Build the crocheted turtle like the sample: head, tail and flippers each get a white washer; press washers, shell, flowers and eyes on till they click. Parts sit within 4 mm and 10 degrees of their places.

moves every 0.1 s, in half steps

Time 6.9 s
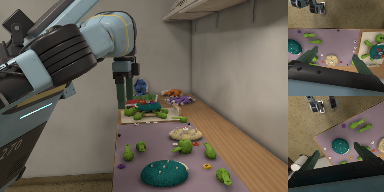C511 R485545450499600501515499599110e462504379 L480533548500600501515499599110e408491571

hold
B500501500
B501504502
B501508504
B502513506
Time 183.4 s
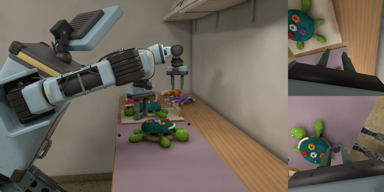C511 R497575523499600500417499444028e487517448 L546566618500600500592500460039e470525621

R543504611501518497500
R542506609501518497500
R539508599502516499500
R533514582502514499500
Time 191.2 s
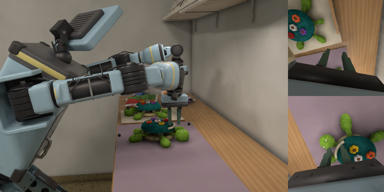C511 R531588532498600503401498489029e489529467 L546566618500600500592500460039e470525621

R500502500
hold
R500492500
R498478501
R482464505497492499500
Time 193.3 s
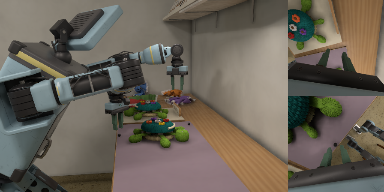C511 R467598550501600499438500421027e486526479 L546566618500600500592500460039e470525621

hold
hold
R501508502
R502518504
R501530502
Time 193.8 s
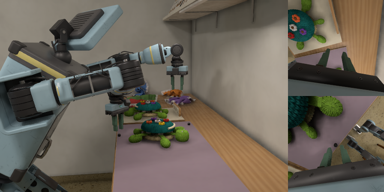C511 R468599551501600499438500421027e486527479 L546566618500600500592500460039e470525621

R501538502
R500530500
R500518500500500500473
R500508500
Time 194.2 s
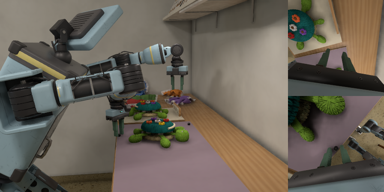C511 R468606551500600499438500421024e487530480 L546566618500600500592500460039e470525621

hold
hold
R500498500
R500486500
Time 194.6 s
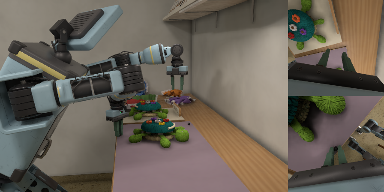C511 R468606551500600499438500421013e487531480 L546566618500600500592500460039e470525621

R500470500
R500442500
R505418497500502500500
R536414491500516500500
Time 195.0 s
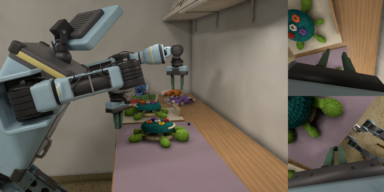C511 R468594551501600500438500422013e486524478 L546566618500600500592500460039e470525621

R572426483500530500500
R600452476500540500500
R614478473500546500500
R621494472500548500500
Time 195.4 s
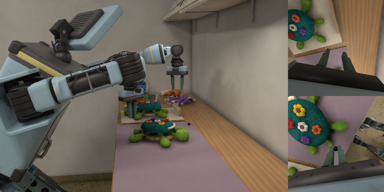C511 R488583546500600500419500442013e487520470 L546566618500600500592500460039e470525621

R622498471499548498500
R621500469499548498500
R620500470499550498500
R621502472501550497500
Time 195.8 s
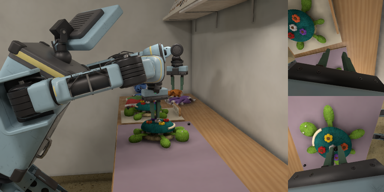C511 R514582540500600499403499475013e488523468 L546566618500600500592500460039e470525621

R619504473501548497500
R606508475499542498500
R592510478499536498500
R562514486499526498500
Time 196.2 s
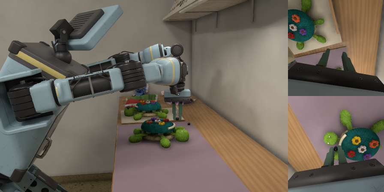C511 R537584534499600499400499508013e488528476 L546566618500600500592500460039e470525621

R537518493501514497500
R515514499501506497500
hold
hold
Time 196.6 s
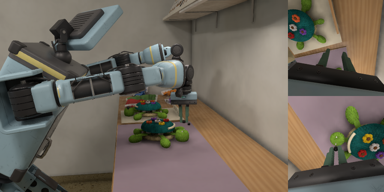C511 R542586533500600500401500515013e487531479 L546566618500600500592500460039e470525621

hold
hold
R500510500
R501522497
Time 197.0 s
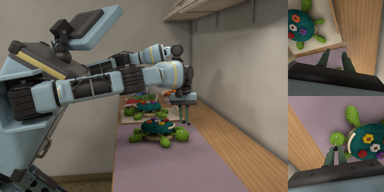C511 R542588533500600500401500515013e487531479 L546566618500600500592500460039e470525621

R501530497
R501530497
R499526498
R500518500
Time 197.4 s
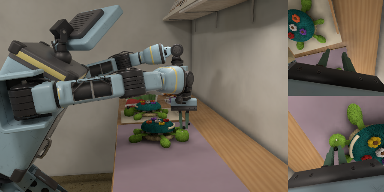C511 R542594532500600500401500515013e488534478 L546566618500600500592500460039e470525621

R500514500
R500514500
hold
hold
R500500500
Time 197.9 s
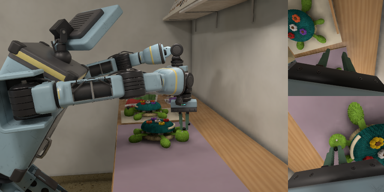C511 R542595532501600500401501515013e488535478 L546566618500600500592500460039e470525621

R500492500
hold
R500494500499500498500
hold
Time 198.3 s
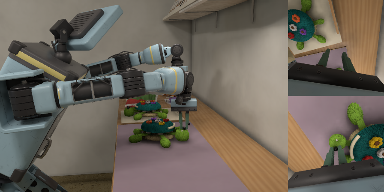C511 R542594532501600499401501515013e488534479 L546566618500600500592500460039e470525621

hold
R500502500 L503500489
R500504500 L508500476500500500496
R500506500 L517500453
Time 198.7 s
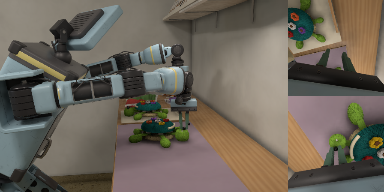C511 R542594532501600499401501515013e488534478 L547566615500600500592500460036e471525619

R500504500500500500510 L522500433500500500496
L530506413
R500498500 L534514404500500500497
R500486500 L531540410
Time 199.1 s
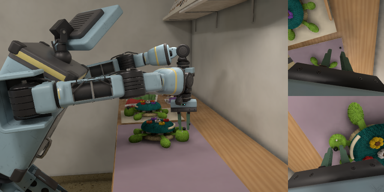C511 R542595532501600499401501515023e488535479 L553567598500600500592500460029e477526604

R500468500 L524568425
R501440497 L517590453
R502418486 L510600475
R504424446 L504594491500498500500
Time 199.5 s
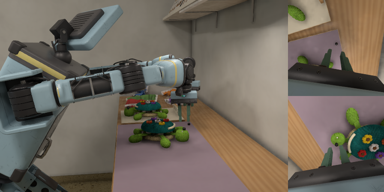C511 R542583531501600499401501515023e487528477 L556585587500600500592500460029e480535597

R506446407501500502500 L503580496
R511470380e508468388 L502556499e501522502
R510488374 L502534499
R509498372 L499514503
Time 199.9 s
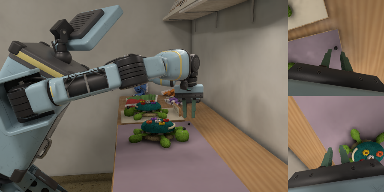C511 R544575508501600500401501515023e489521454 L557598586500600500592500461029e480541596

R510500374
R510500374 L500500500
R511502376
R509506385
